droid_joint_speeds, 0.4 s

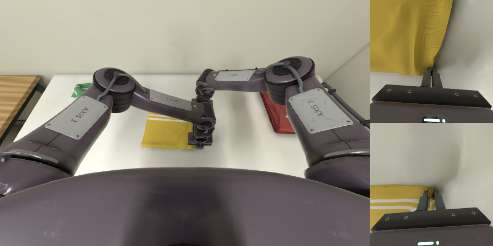R joints 81 9 -125 59 -51 11 -31, 547 -84 814, 0 5 -100, -4 -100 -5, 16. L joints 76 -5 -118 82 -62 -11 -5, 354 -69 817, 0 0 -100, -4 -100 0, 4. Torso joints 821. Base. Head 0 62. Camera 121 -1 1513, 47 0 -88, 0 -100 0

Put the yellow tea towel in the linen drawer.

[-0.01, -0.03, 0.00, -0.03, -0.01, 0.00, 0.01, 0.92, 0.00, 0.00, 0.00, 0.00, 0.00, 0.00, 0.00, 0.94, 0.000, 0.000, 0.000, 0.000, 0.00, 0.00]
